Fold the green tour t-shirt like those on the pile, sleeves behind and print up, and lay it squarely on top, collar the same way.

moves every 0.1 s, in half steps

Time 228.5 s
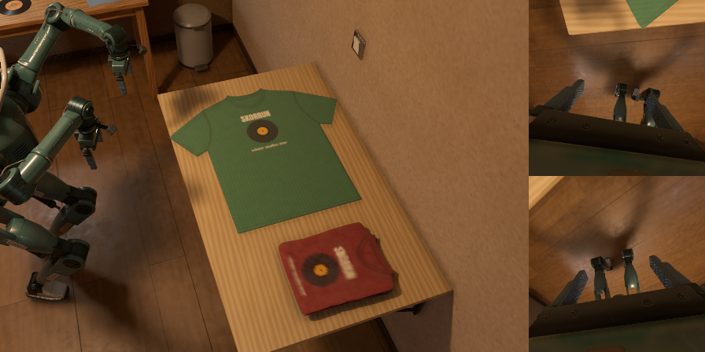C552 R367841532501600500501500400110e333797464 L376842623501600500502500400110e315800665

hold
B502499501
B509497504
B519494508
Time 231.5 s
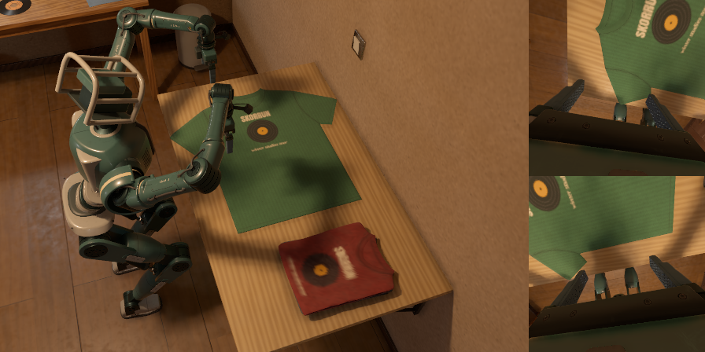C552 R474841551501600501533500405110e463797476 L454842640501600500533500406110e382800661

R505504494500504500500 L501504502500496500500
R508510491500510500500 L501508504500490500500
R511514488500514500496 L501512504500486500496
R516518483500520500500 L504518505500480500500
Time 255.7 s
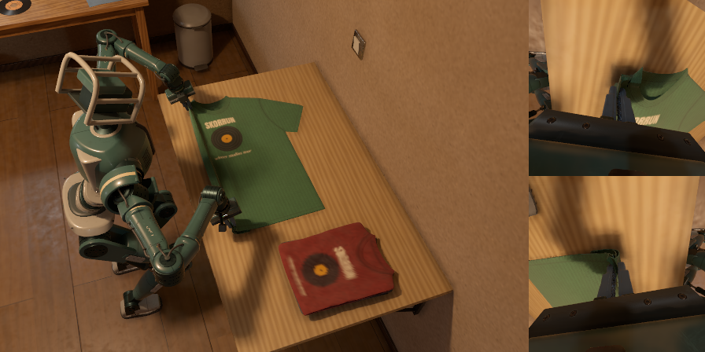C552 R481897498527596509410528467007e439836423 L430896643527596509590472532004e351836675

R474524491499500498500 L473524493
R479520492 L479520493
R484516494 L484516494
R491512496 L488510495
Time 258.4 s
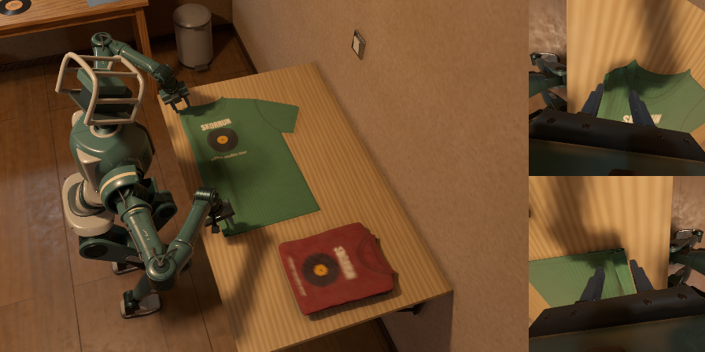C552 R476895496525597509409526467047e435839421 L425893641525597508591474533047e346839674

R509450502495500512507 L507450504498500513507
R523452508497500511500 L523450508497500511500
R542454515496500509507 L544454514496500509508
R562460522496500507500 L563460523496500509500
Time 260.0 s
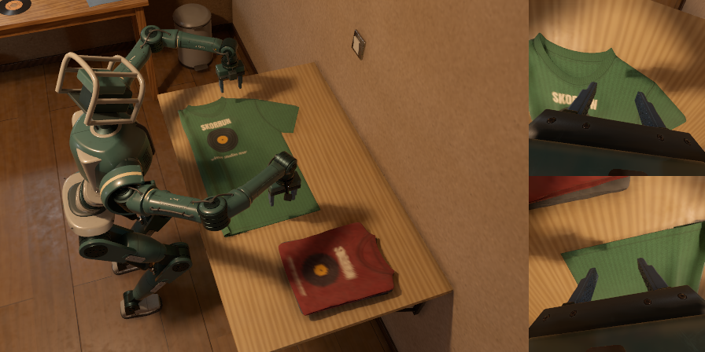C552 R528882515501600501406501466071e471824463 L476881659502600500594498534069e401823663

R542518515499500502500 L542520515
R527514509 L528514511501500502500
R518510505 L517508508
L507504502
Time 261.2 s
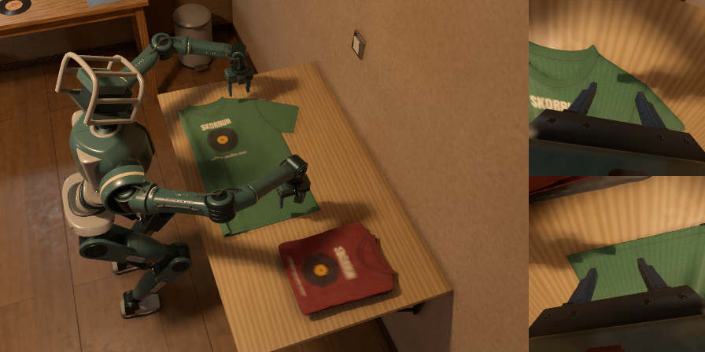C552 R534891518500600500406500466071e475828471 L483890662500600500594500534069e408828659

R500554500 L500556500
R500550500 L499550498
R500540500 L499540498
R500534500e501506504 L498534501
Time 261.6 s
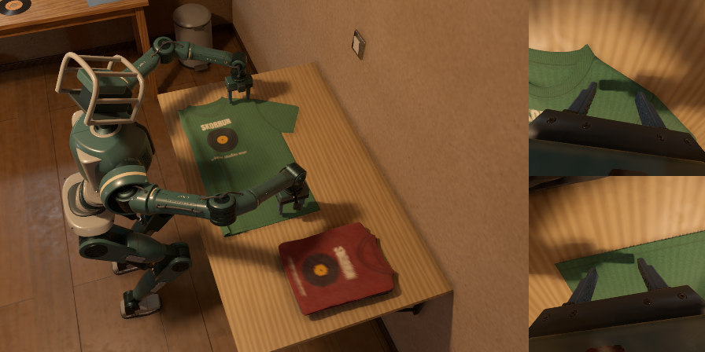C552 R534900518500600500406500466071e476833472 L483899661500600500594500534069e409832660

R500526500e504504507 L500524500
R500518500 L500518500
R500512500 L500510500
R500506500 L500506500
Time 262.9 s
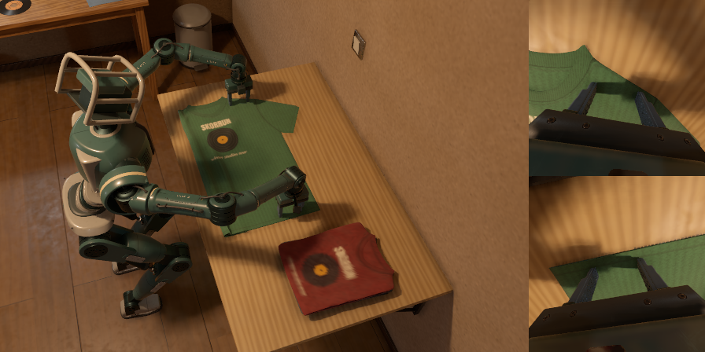C552 R534904518500600500406500466070e476834472 L483903662500600500594500534068e409834660

hold
hold
R500502500500500500495 L500508500501500502494
hold
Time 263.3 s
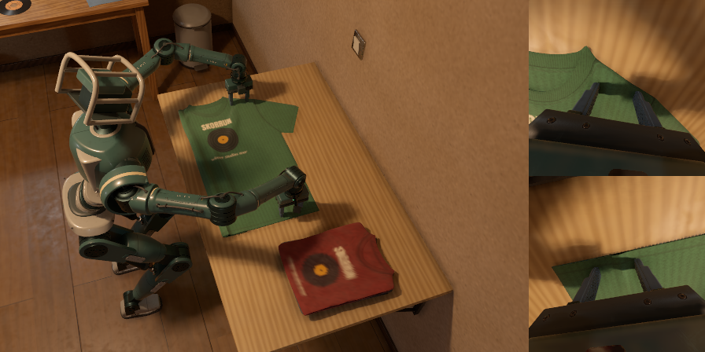C552 R534904518500600500406500466060e476834472 L483903662500600500594500534061e409834660

hold
L498506501500500500500
R500504500500500500495 L498506501500500500495
hold
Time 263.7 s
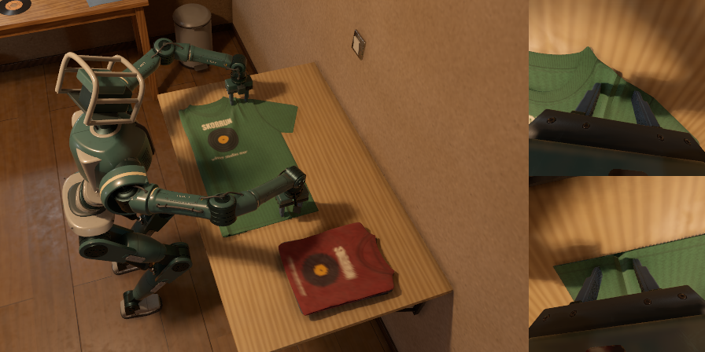C552 R534904518500600500406501466055e476834472 L483903662500600500594500534054e409834660

hold
hold
R500502500498500501495 L500506500501500502495
hold
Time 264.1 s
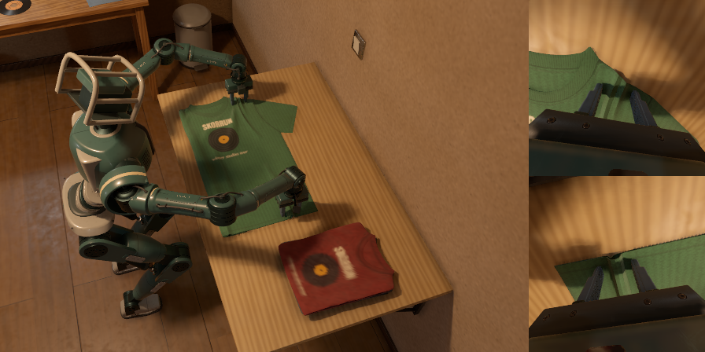C552 R534904518500600500406500466050e476834472 L483903662500600500594500534050e409834660

hold
hold
R502504499501500502494 L498508501500500500494
hold
R500502500500500500500
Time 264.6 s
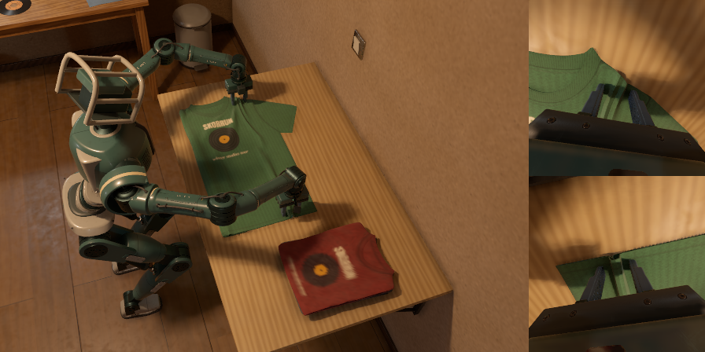C552 R534904518500600500406500466044e476834473 L483903662500600500594499534044e409834660

hold
R500504500500500500495 L500506500500500500495
hold
hold
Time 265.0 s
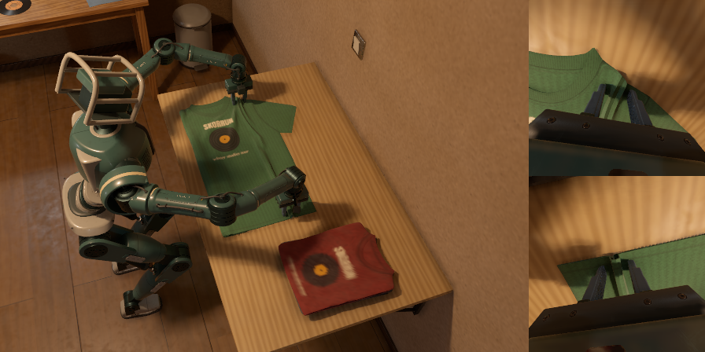C552 R534904518500600500406500466039e476834472 L483903661501600500594499534039e409834660

hold
R500502500500500500495 L498508501499500502495
hold
hold
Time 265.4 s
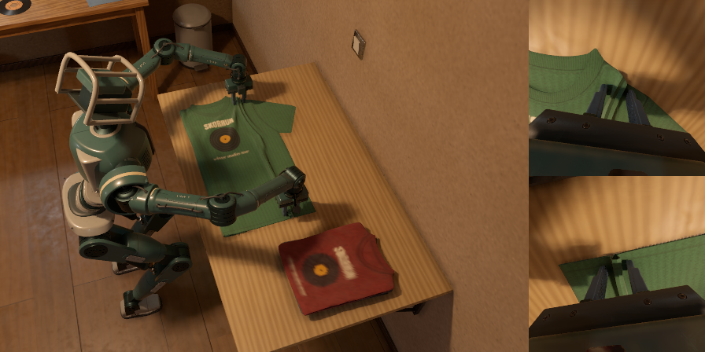C552 R534904518500600500406500466034e476834472 L483903661500600500594500534035e409834660

hold
R502504499500500500495 L500506500500500500494
hold
hold
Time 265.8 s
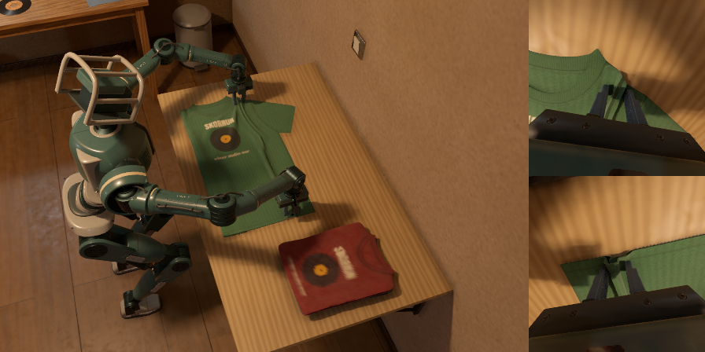C552 R534904518501600500406501466030e476834472 L483903661500600500594500534029e409834660

hold
R500502500498500501495 L499506502501500502495
hold
hold
hold
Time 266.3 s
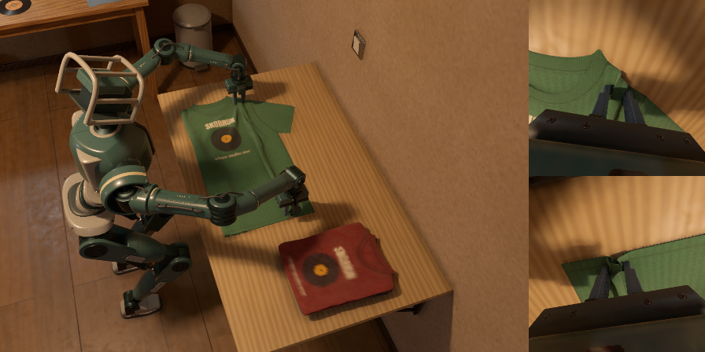C552 R534904518500600500406500466025e476834472 L483903661500600500594500534024e409834660

R502504501500500500494 L500508500500500500495
hold
hold
hold
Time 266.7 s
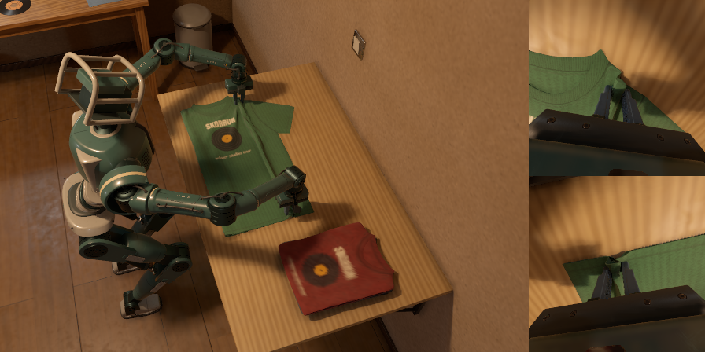C552 R534904518500600500406500466019e476834472 L483903661500600500594500534020e409834660

R500502500500500500495 L498506501500500500494
hold
hold
hold
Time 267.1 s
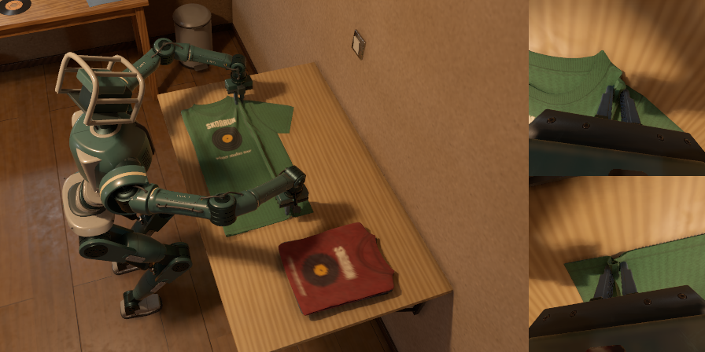C552 R534904518500600500406500466014e476834472 L483903661501600500594499534014e409834660

R500504500501500502496 L501508502501500502495
hold
R502504499500500500500
hold
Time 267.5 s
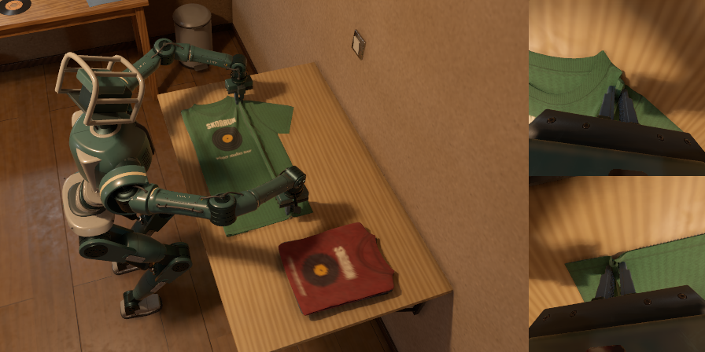C552 R534904518500600500406500466011e476834472 L483903662500600500594500534010e409834660

R502504499500500500496 L498508501500500500497
hold
R500504500
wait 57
R500500500 L498504501
R498498499 L496502501
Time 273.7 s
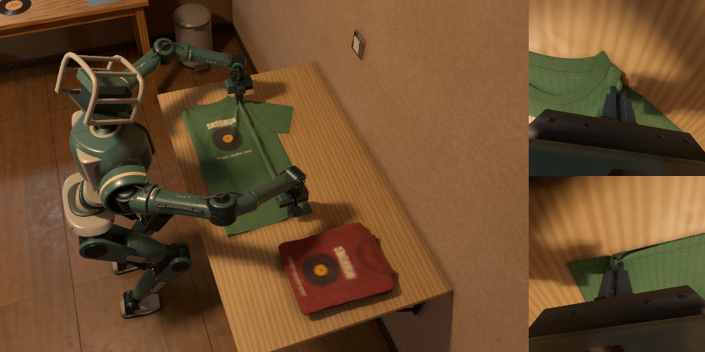C552 R534904518500600500406500466006e476834472 L483903661500600500594500534005e409834660

R495492497 L494494500
R491484496 L489486499
R486476496 L487476498
R483470492 L484470494
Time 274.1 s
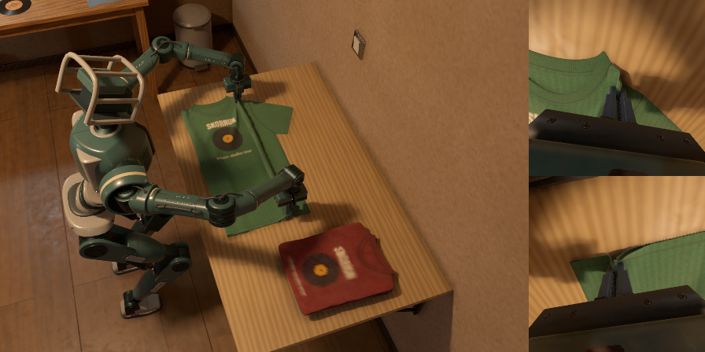C552 R533902517500600500406500466006e475832470 L481901661500600500594500534005e407833661

R479464492 L477466494
R474462489 L473462493e472470512
R469458488 L468458490e468470513
R465456485 L463454488
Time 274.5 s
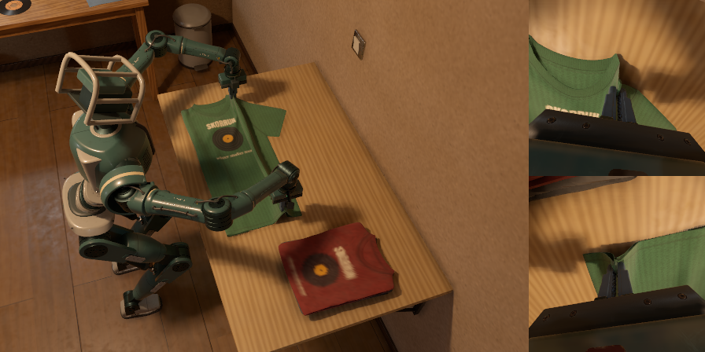C552 R528894515500600500406500466006e472828464 L477893660500600500594500534005e401827664

R460456484 L459454487
R456456484 L456454486
R453456482 L456456484
R453458482 L454458484
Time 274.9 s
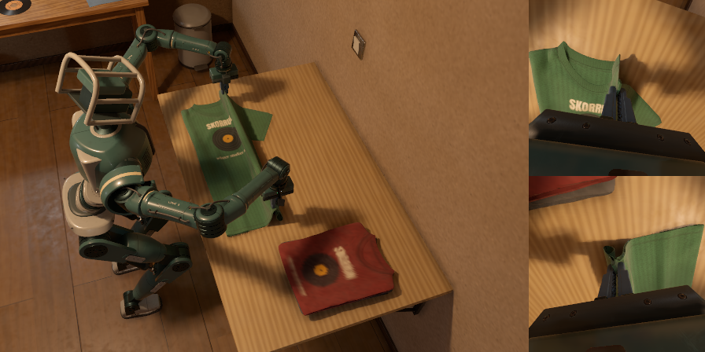C552 R520885512500600500406501466006e467824455 L468884657501600500594499534005e392823668

R454458484 L454458484
R453458482 L454458484
R455458482e475482470 L456456484
R456458484500500500500 L456456486500500500500
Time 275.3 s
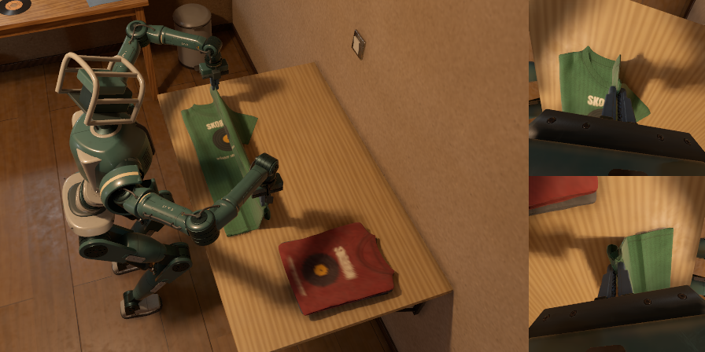C552 R510876508500600501406501466006e462821448 L458875653500600500594500534005e384821670

R456456486 L456454486
R456456486499500498500 L456456486500500500500
R456456484 L456456486500500500500
R456454484 L456456484499500498500
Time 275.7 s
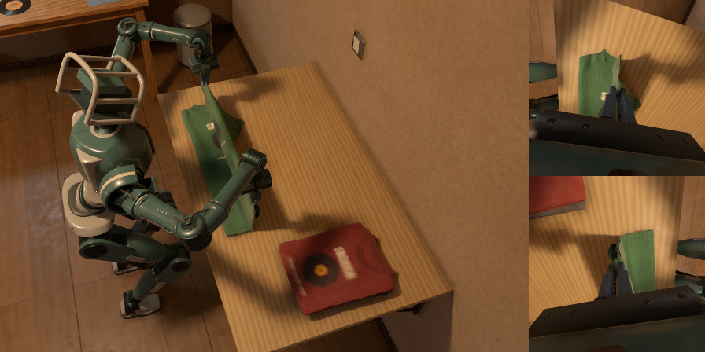C552 R501867505502600501406502466006e457819441 L449866650501600500594499534005e376819671

R456456484500498500500 L456456484501500498500
R456458484499500498500 L456456484e467490501
R454460484501500498500 L456458484e467490501
R454460484 L454460484500500500500
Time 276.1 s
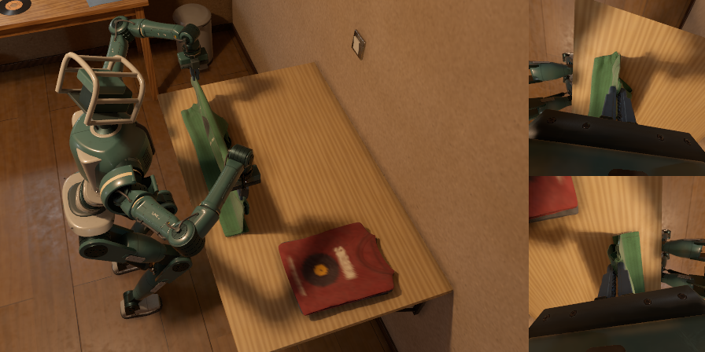C552 R490857501503600501406503466006e452819436 L439855646503600501594497534005e369818672

R453464482 L454462484499500498500
R453466482499500498500 L454466484501500498500
R456472484 L456470486501500498500
R458474485501500498500 L458474485
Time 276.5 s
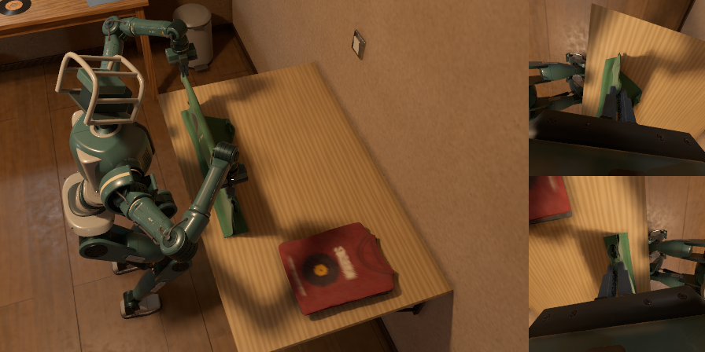C552 R482850498505600502406505466006e447819432 L430849643505600502594495534005e362819673

R465480487 L463478488499500498500
R469482488499500498500 L468482489
R474486491499500498500 L475486493502500499500
R481490493e488496493 L481490493502500499500
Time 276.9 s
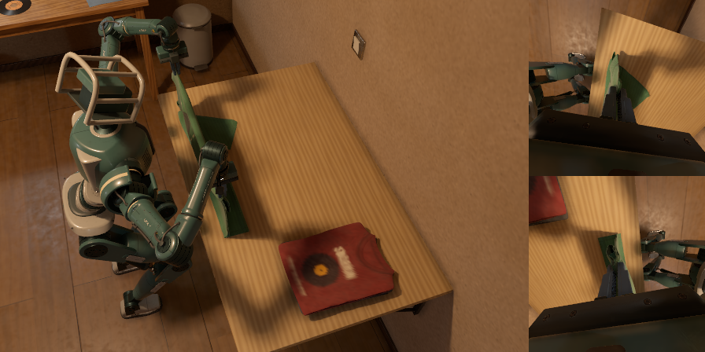C552 R474845495506600502406507466006e444820429 L422844640506600502594494534005e358820673

R488494495 L488492495
R493496498 L493496498
R496498499 L496498499
hold
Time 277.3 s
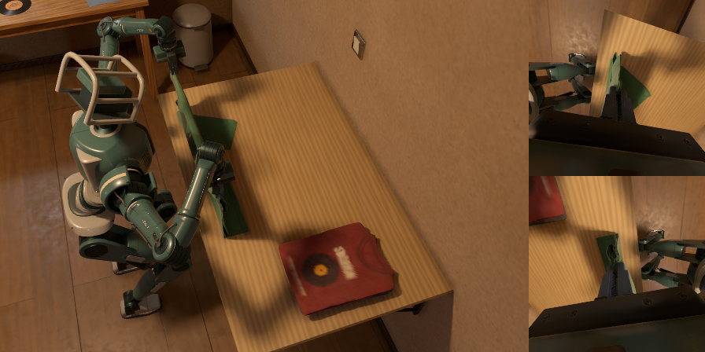C552 R472845495506600503406507466006e443820429 L420843640507600502594493534005e357820673

hold
hold
hold
hold
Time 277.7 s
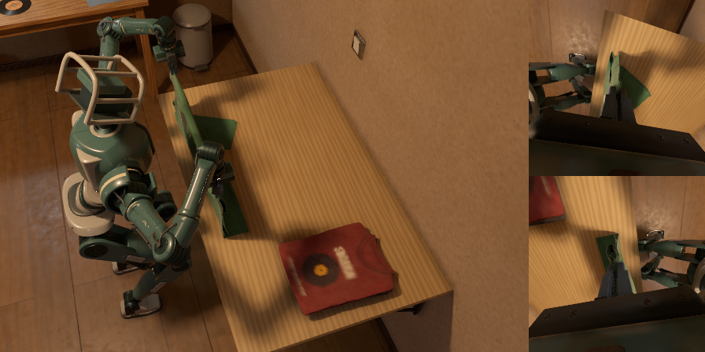C552 R472844494506600503406507466006e443820429 L420843640507600502594493534005e357820673

hold
hold
hold
hold
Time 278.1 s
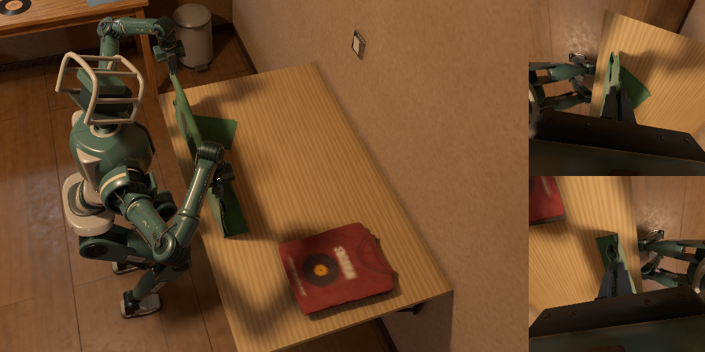C552 R472845494506600503406507466006e443820429 L420843640506600502594493534005e357820673

hold
hold
hold
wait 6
R500502500 L500504500
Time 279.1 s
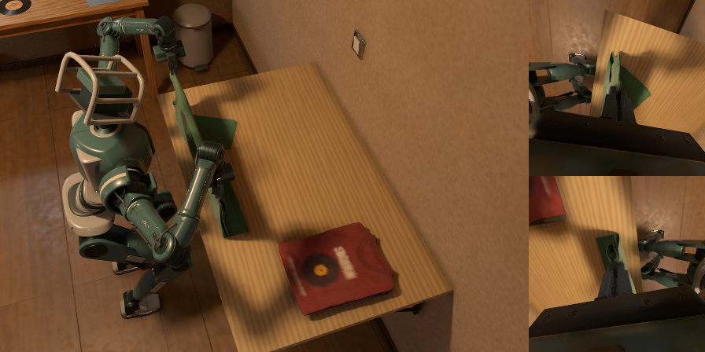C552 R472845494506600502406507466006e443820429 L420843640506600502594493534005e357820673

R502506499 L502508499
R502514499 L502514501
R504518501 L505518503499500502500
R507522504499500502500 L507522504
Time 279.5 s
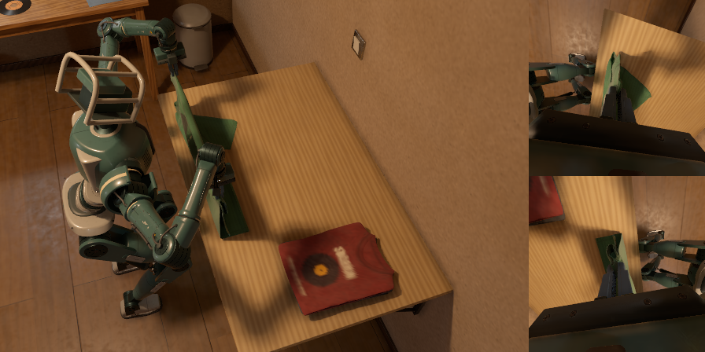C552 R472847494506600502406507466006e443821428 L420845640506600502594493534005e357821673

R512524505 L512522505499500502500
R521522507499500504500 L521522507499500504500
R530518510497500505500 L530520510499500504500e518488497
R539518514497500505500 L537518514499500504500
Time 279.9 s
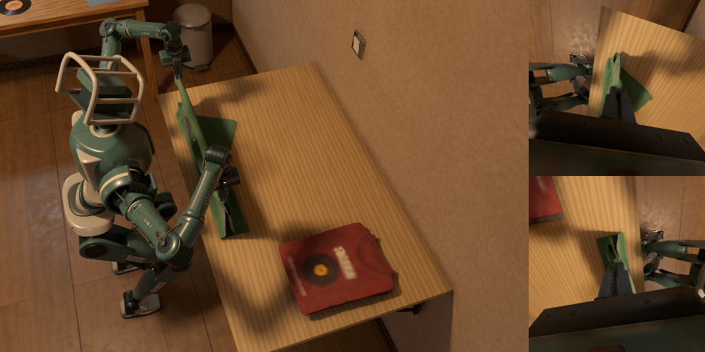C552 R475851496503600502406504466006e445821430 L424850641503600501594496534005e360821673

R541516513497500505500 L540516516499500504500
R539518514499500504500 L539518514497500505500
R537520512499500504500 L537522512497500505500
R532524511499500504500 L533524513499500504500
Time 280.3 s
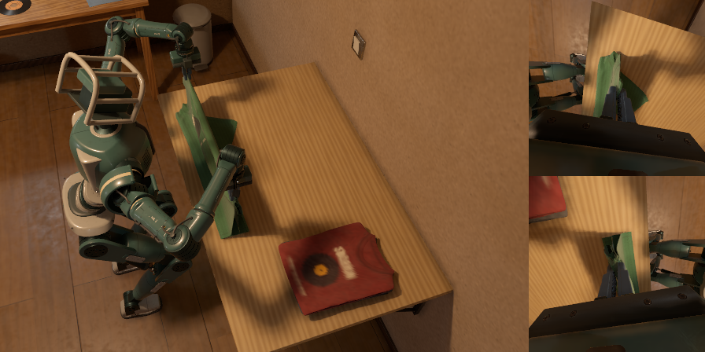C552 R484855499500600500406500466006e450819434 L432854644500600499594500534005e366819672

R530524510497500505500 L531526512499500504500
R530528510497500505500e519492522 L528528511499500504500
R530528510 L528530511499500504500
R530530510499500504500 L528530511497500505500
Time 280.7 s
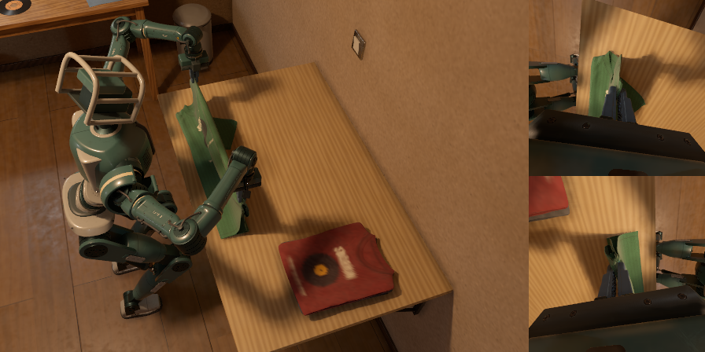C552 R490861501496600498406495466006e454818439 L438859646496600499594504534005e372819672

R527532509499500504500 L528532511497500505500
R528532511497500505500 L528534511499500504500
R528530511497500505500 L527532509499500504500
R530530510499500504500 L528530511499500504500
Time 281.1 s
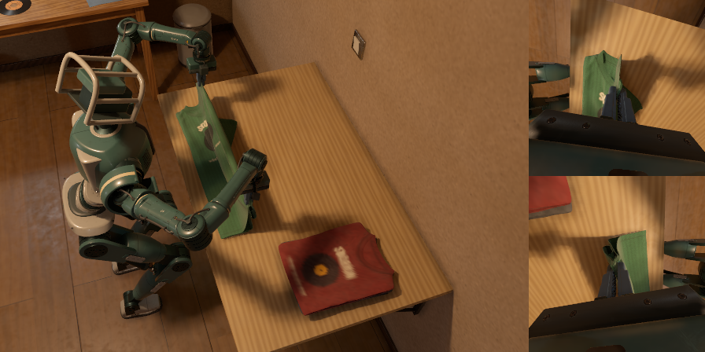C552 R497868504492600497406491466006e458819443 L445867649492600497594509534005e378820671

R530530510499500504500 L528530511497500505500e531496491
R528530511497500505500 L528530511497500505500e531498491
R527530509497500505500 L528530511499500504500
R529530508499500504500 L528532511499500504500
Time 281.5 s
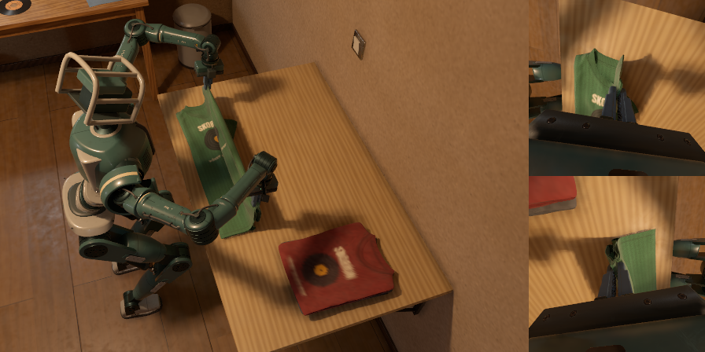C552 R502874506488599496407487466006e463820448 L450872651488599495593512534005e384820670

R530530510499500504500 L528530511499500504500
R528530511497500505500 L530530510499500504500
R528530511497500505500 L530530510499500504500
R530528510499500504500 L528530511497500505500
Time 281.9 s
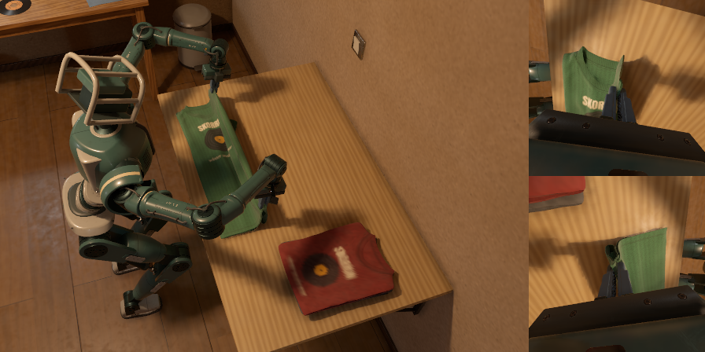C552 R508880508484599494407483467006e467823455 L456879653485599495593516534005e392822668

R530528510499500504500 L528528511497500505500
R530528510497500505500e519508536 L528528511499500504500
R530528510e519506538 L530528510499500504500
R530528510499500504500 L530530510499500504500
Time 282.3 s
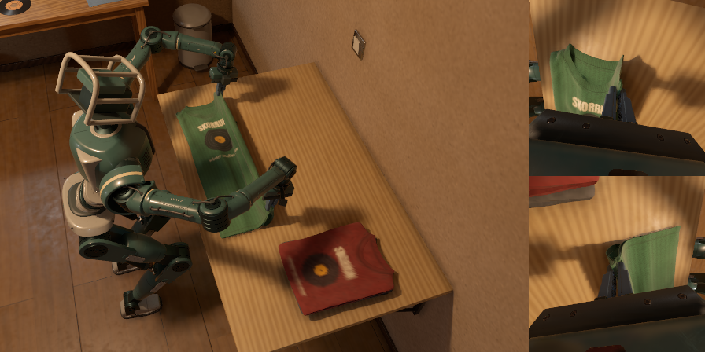C552 R515887510481598493408479467006e471825462 L463886655481598493592521533005e399825665

R530528510499500504500 L530530510499500504500
R530528510497500505500 L530528510499500504500
R531528512 L528528511499500504500
R531528512499500504500 L528528511497500505500
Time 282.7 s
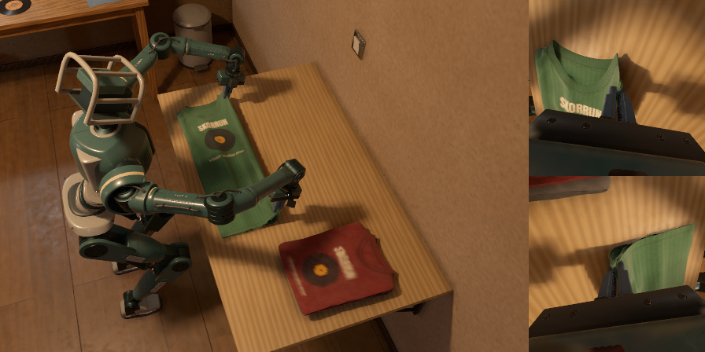C552 R521893512477597492409476467006e475828471 L470892657477597492591524533005e408829660

R530528510499500504500 L530528510497500505500
R527526509497500505500 L528526511499500504500
R525522507 L524524510501500504500
R521518507499500502500 L519518507501500504500
